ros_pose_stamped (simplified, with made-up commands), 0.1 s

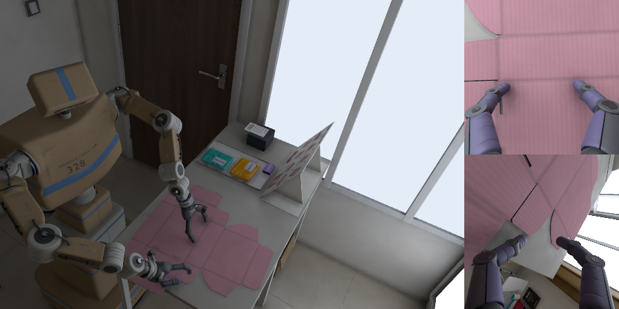R 632 -136 46, 48 56 -68, 44 52 73, 44, tips 0 -31 146, 0 30 147. L 562 94 18, 41 4 -91, 8 -100 0, 96, tips 0 56 147, 0 -56 147. Base. Camera 1019 -741 1297, -29 69 -66, 88 47 10
right_pose: {position: {x: 0.6316, y: -0.1356, z: 0.0464}, orientation: {x: 0.315, y: 0.861, z: 0.375, w: 0.139}}
right_gripper: {position: 0.0439}
right_thumb: {thumb_x: 0.0000, thumb_y: -0.0307, thumb_z: 0.1462}
right_index: {index_x: 0.0000, index_y: 0.0298, index_z: 0.1467}
left_pose: {position: {x: 0.5623, y: 0.0940, z: 0.0185}, orientation: {x: -0.976, y: -0.041, z: -0.212, w: 0.010}}
left_gripper: {position: 0.0961}
left_thumb: {thumb_x: 0.0000, thumb_y: 0.0562, thumb_z: 0.1466}
left_index: {index_x: 0.0000, index_y: -0.0565, index_z: 0.1467}
base: {forward: 0.0000, left: 0.0000, turn_left: 0.000}

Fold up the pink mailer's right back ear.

right_pose: {position: {x: 0.6323, y: -0.1325, z: 0.0332}, orientation: {x: 0.315, y: 0.861, z: 0.375, w: 0.139}}
right_gripper: {position: 0.0446}
right_thumb: {thumb_x: 0.0000, thumb_y: -0.0310, thumb_z: 0.1466}
right_index: {index_x: 0.0000, index_y: 0.0304, index_z: 0.1468}
left_pose: {position: {x: 0.5617, y: 0.0944, z: 0.0052}, orientation: {x: -0.977, y: -0.041, z: -0.208, w: 0.011}}
left_gripper: {position: 0.0943}
left_thumb: {thumb_x: 0.0000, thumb_y: 0.0579, thumb_z: 0.1470}
left_index: {index_x: 0.0000, index_y: -0.0525, index_z: 0.1477}
